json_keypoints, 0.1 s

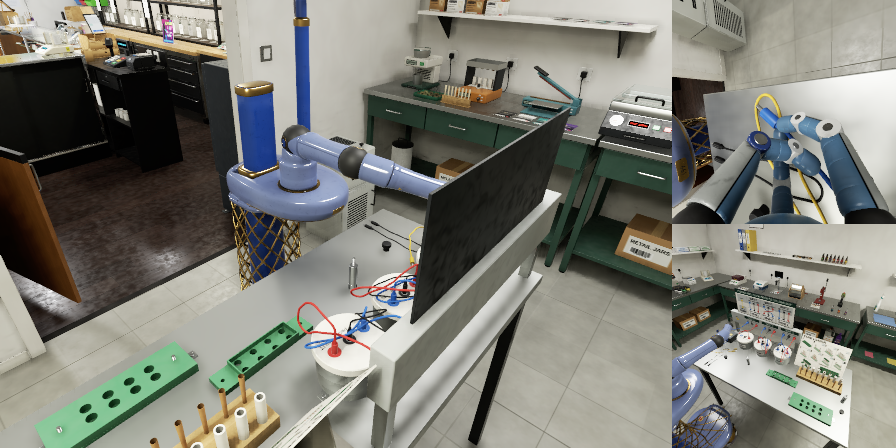R 545 174 32, -46 38 -80, 61 -52 -60, 14, tips 0 28 103, 4 -2 139, -12 2 145. Base. Camera 1104 -984 794, -56 65 -51, 75 66 2
{"arm": {"points": [600.0, 128.3, 128.0, 534.8, 183.2, 41.8, 555.8, 165.5, 21.4], "thumb": [0.0, 28.2, 102.6], "index": [3.8, -2.4, 139.0], "middle": [-12.3, 2.4, 145.0]}, "base": [0.0, 0.0, 0.000]}

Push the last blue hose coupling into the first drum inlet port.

{"arm": {"points": [608.6, 128.7, 119.7, 547.4, 186.0, 32.4, 565.2, 169.2, 14.2], "thumb": [0.0, 28.3, 102.4], "index": [-9.3, -2.9, 130.8], "middle": [1.8, -0.5, 137.8]}, "base": [0.1, 0.0, 0.000]}
